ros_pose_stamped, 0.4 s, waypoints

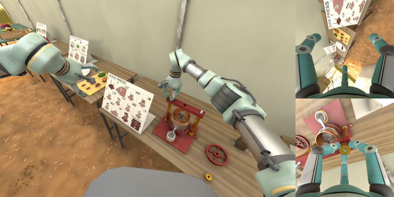R 638 -81 255, 0 0 -100, 100 10 0, 27, tips 0 -21 146, 20 7 146, -20 9 146. L 509 343 442, 64 18 -74, -71 -22 -67, 130, tips 0 74 147, 63 -36 147, -63 -36 147. Base. Head 6 44. Camera 109 10 737, 72 7 -70, 10 -100 0
right_pose: {position: {x: 0.6382, y: -0.0807, z: 0.2547}, orientation: {x: 0.672, y: 0.741, z: -0.002, w: 0.001}}
right_gripper: {position: 0.0274}
right_thumb: {thumb_x: 0.0000, thumb_y: -0.0210, thumb_z: 0.1464}
right_index: {index_x: 0.0205, index_y: 0.0074, index_z: 0.1464}
right_middle: {middle_x: -0.0204, middle_y: 0.0092, middle_z: 0.1464}
left_pose: {position: {x: 0.5091, y: 0.3434, z: 0.4419}, orientation: {x: -0.748, y: 0.558, z: -0.220, w: 0.282}}
left_gripper: {position: 0.1301}
left_thumb: {thumb_x: 0.0000, thumb_y: 0.0736, thumb_z: 0.1470}
left_index: {index_x: 0.0630, index_y: -0.0360, index_z: 0.1470}
left_middle: {middle_x: -0.0632, middle_y: -0.0363, middle_z: 0.1470}
base: {forward: 0.0000, left: 0.0000, turn_left: 0.000}
head: {pan: 0.099, tilt: 0.764}

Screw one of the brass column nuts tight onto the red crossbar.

right_pose: {position: {x: 0.6385, y: -0.0806, z: 0.2544}, orientation: {x: 0.673, y: 0.740, z: -0.001, w: 0.000}}
right_gripper: {position: 0.0411}
right_thumb: {thumb_x: 0.0000, thumb_y: -0.0288, thumb_z: 0.1463}
right_index: {index_x: 0.0254, index_y: 0.0135, index_z: 0.1463}
right_middle: {middle_x: -0.0254, middle_y: 0.0137, middle_z: 0.1462}
left_pose: {position: {x: 0.5092, y: 0.3435, z: 0.4418}, orientation: {x: -0.748, y: 0.559, z: -0.220, w: 0.282}}
left_gripper: {position: 0.1307}
left_thumb: {thumb_x: 0.0000, thumb_y: 0.0742, thumb_z: 0.1471}
left_index: {index_x: 0.0633, index_y: -0.0362, index_z: 0.1469}
left_middle: {middle_x: -0.0635, middle_y: -0.0366, middle_z: 0.1469}
base: {forward: -0.0001, left: -0.0002, turn_left: 0.000}
head: {pan: 0.098, tilt: 0.764}
